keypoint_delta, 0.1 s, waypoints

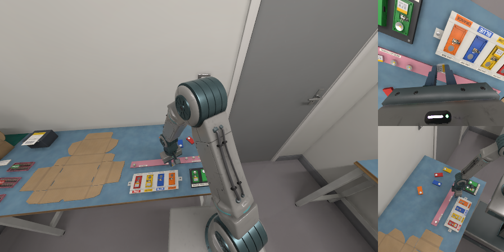R -97 675 401, -1 100 0, -84 0 -55, 20. Base. Camera 734, 0 68 73, 100 0 0

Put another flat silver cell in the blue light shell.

R470500460501500470499500530 B500500500
